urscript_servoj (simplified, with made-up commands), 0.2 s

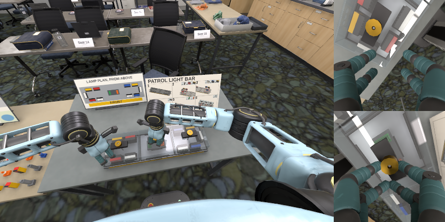R joints 56 19 -80 100 58 -93 104, 391 -8 964, 0 0 -100, 89 -46 0, 22, tips 18 -19 131, 19 20 131, -19 6 126, -19 -6 126. L joints 73 68 -95 131 -108 79 -83, 343 220 1000, 0 0 -100, -85 -53 1, 43, tips 19 30 131, 19 -30 131, -19 -30 131, -19 29 131. Torso joints 838. Base. Camera 127 -10 1531, 60 -9 -79, -15 -99 0
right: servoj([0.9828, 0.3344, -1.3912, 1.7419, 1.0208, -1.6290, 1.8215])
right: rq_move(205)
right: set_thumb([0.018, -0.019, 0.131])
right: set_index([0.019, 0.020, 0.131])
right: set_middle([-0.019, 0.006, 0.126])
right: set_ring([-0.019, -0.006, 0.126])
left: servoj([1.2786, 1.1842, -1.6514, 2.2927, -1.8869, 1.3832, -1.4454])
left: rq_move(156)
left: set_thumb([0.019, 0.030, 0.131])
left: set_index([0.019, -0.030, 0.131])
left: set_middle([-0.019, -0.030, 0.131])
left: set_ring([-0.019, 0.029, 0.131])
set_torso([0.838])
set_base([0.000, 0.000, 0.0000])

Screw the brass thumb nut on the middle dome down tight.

right: servoj([0.8969, 0.2962, -1.3146, 1.7502, 0.9421, -1.6981, 2.4546])
right: rq_move(238)
right: set_thumb([0.018, -0.004, 0.126])
right: set_index([0.019, -0.001, 0.123])
right: set_middle([-0.019, 0.000, 0.123])
right: set_ring([-0.019, 0.001, 0.123])
left: rq_move(155)
left: set_thumb([0.018, 0.030, 0.131])
left: set_ring([-0.019, 0.030, 0.131])
set_base([0.000, 0.000, 0.0003])
